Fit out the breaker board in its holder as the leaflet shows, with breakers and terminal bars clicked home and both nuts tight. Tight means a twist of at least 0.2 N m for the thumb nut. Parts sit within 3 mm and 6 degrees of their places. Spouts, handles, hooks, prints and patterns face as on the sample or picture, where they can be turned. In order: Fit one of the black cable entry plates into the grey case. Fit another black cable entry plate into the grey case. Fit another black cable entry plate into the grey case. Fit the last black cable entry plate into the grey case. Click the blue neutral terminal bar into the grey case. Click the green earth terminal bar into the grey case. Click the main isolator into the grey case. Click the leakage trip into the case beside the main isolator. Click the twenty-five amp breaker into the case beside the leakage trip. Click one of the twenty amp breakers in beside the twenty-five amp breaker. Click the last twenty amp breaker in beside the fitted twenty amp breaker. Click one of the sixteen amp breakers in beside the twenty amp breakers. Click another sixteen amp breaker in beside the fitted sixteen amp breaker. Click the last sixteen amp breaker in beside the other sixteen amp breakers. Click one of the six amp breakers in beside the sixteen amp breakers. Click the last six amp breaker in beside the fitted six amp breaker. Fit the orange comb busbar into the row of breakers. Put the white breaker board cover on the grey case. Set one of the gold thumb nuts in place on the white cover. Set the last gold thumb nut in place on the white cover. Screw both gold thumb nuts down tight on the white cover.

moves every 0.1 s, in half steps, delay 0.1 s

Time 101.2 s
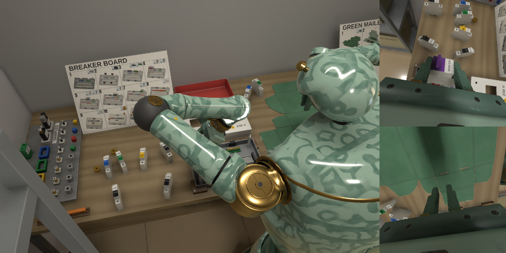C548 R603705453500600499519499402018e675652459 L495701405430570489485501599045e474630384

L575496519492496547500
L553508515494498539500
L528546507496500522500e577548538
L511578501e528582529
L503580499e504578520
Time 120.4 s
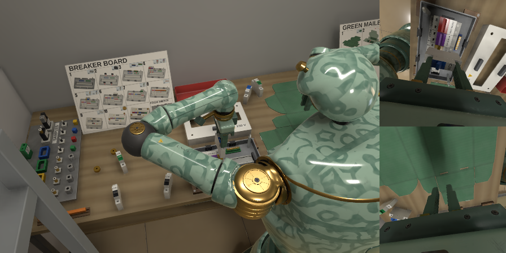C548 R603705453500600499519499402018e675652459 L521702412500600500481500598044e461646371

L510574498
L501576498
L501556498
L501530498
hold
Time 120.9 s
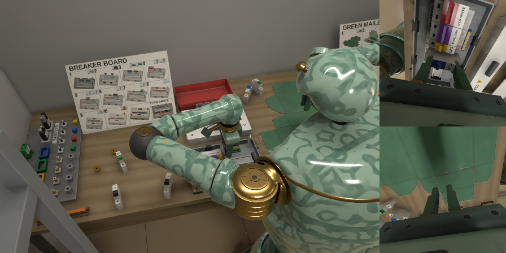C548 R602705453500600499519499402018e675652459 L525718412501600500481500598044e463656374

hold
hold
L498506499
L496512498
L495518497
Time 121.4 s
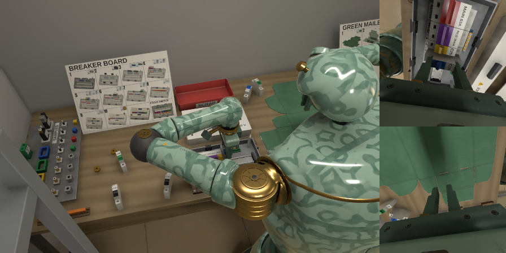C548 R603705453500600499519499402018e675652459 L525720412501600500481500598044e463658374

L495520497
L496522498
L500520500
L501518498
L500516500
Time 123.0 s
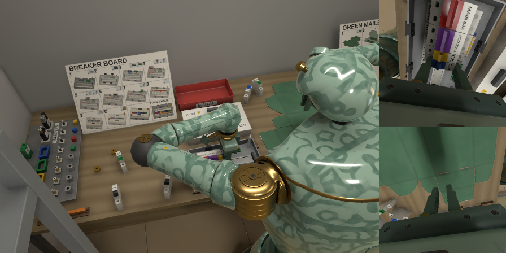C548 R602705453500600499519499402018e675652459 L524726412500600500480500598044e463662373

hold
L501494498
hold
hold
hold
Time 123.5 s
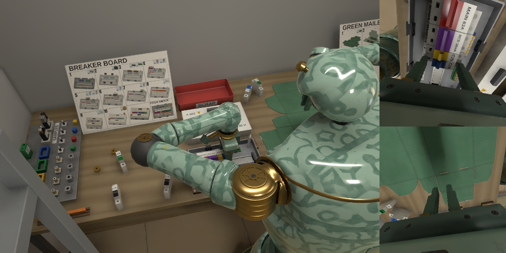C548 R602705453500600499519499402018e675652459 L524725412500600500480500598064e463661373

hold
R487500514500504500540 L496478498
R468500533500508500540 L486454497
R444498559500514500540 L455426491
R427498580500520500540 L424410483
R416498590502528501540 L397424474
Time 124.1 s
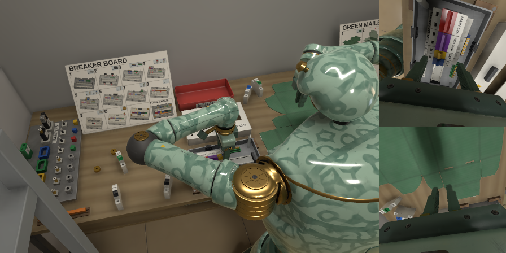C548 R596705460500600499513499401018e669653462 L520716411500600501480500598064e460655369

R413498595502536501540 L381454471498500499500
R412498597502540501510 L373480469
R413500595502540501500 L373494469
R414500594502538501500 L375500470
R414504594503534499500 L373502469
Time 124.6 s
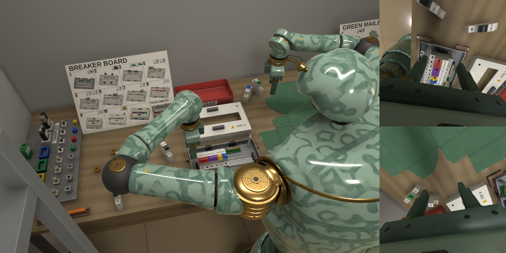C548 R574705485500600499482499402064e645653469 L489705405501600500481500598064e452650342

R422528586503526499500 L373500469
R435552573504518502500 L375500470
R459560547504510502500 L376500471
R482550523 L383500471
R496530507502502501500 L407500477
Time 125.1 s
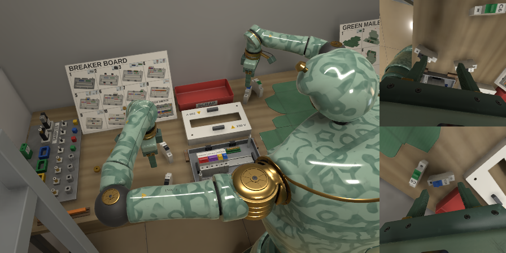C548 R555714505500600499462499407064e618656468 L456705398501600500481500598064e451651325

L439498483
L470498492
R501500498 L490500497
hold
hold
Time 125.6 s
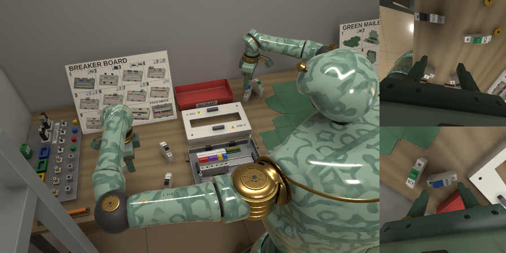C548 R555718506500600499461499408064e616658467 L441705394501600500481500598064e452652322

hold
hold
hold
L502500501
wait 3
R502508501
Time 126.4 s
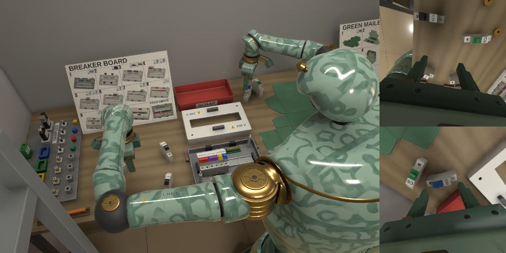C548 R555718506500600499461499408064e616658467 L442705395501600500481500598064e452652322

R502518501
R502532501
R500538500
R501536498
R501526498
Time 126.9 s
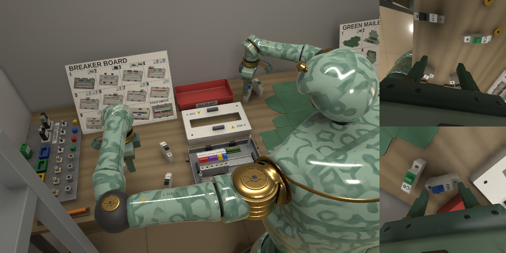C548 R555725506500600499461499408064e616662467 L442705395501600500481500598064e452652322

R501514498
hold
R500500500
hold
R500498500502500501469
hold
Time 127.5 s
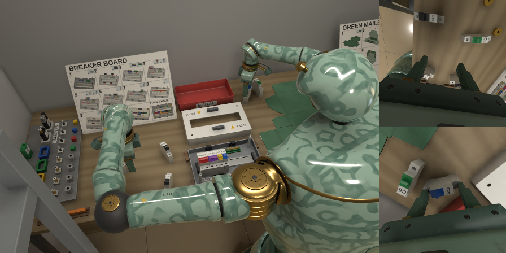C548 R555728506500600499461499408064e615664466 L442705395501600500481500598064e452652322

hold
hold
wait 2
R502476496
R502448492
R499412479
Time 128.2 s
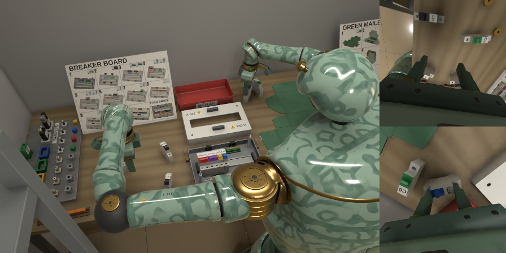C548 R555726506499600500461500408044e616663466 L442705395501600500481500598064e452652322

R496390462
R493398441
R493426428498502499500
R490458420498516499500e514492503
R486484415498534499500
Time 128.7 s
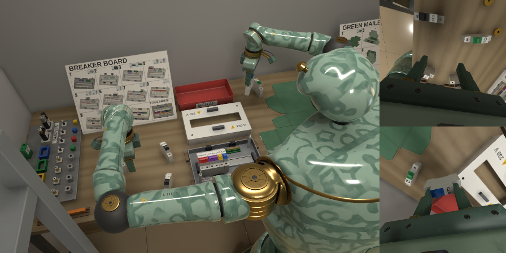C548 R554704494499600501461501408044e622651469 L442705394501600500480500598064e452652322

R484498414498564499500
R481500415500588500500
R480500419500600500500
R477498420500602500500
R474498421500602500500
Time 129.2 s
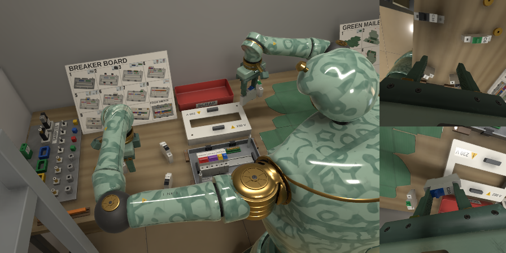C548 R549702473500600501415501448044e622656468 L442705395501600500481500598064e452652322

R473500418500606500500e465518490
R474500421500604500500e465508490
R473498420499604502500e461502488
R473498420499604502500e460502487
R473498418498606499500e454502484
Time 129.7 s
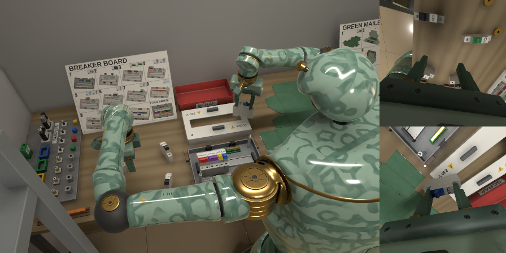C548 R541702450500600501411500547044e610660465 L442705395501600500481500598064e452652322

R474500421498604499500e453504482
R472498422500598500500e451510478
R473498420499578502500e449516473
R473500420499552502500
R473502422500526500500
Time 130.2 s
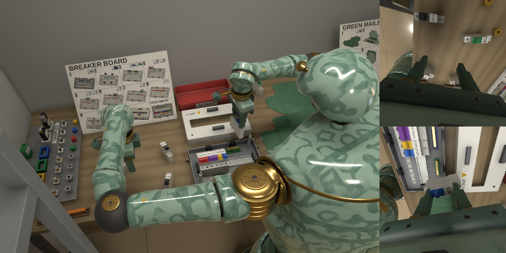C548 R535702431501600500469500595044e600662460 L442705395501600500481500598064e452652322

R475512428
R481542439
R486574455
R493576474
R497560487 L503498499
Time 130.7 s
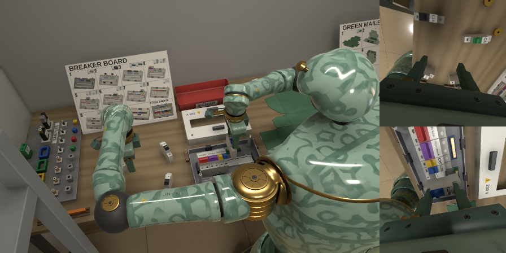C548 R529713413501600500480500598044e589672451 L442705395501600500481500598064e452652322

R500532496
hold
hold
hold
hold
R500506500
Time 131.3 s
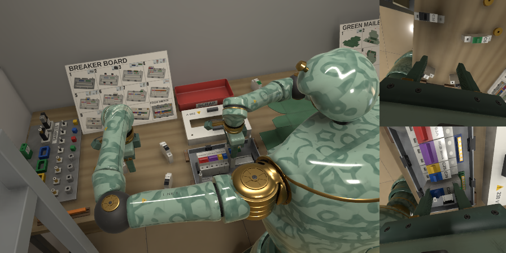C548 R528719412501600500480500598044e589675450 L442705394501600500481500598064e452652322

R496514500
R494520499
R496520500499502502500
R498522499
R501520498
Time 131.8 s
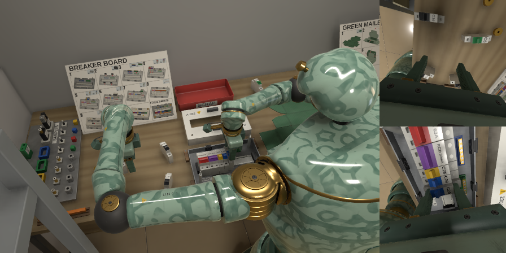C548 R527723412500600499481501598044e590677449 L442705394501600500481500598064e452652322

R501518498
R500516500
R500518500 L500500500
R500522500
hold
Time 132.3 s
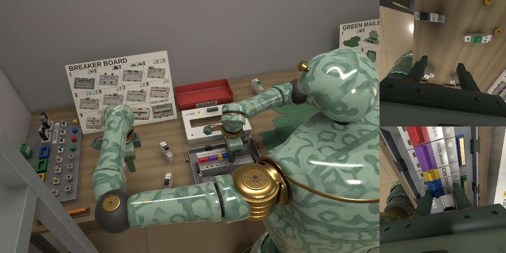C548 R527726412500600500481500598044e590679449 L442705394500600500481500598064e452652322

R500518500
R500508500
R500496500
R500494500
R500492500
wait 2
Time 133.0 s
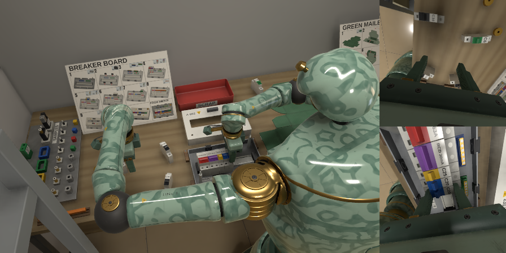C548 R527726412500600500481500598044e590679449 L442705394501600500480500598064e452652322

R500494500498500499520
hold
hold
hold
hold
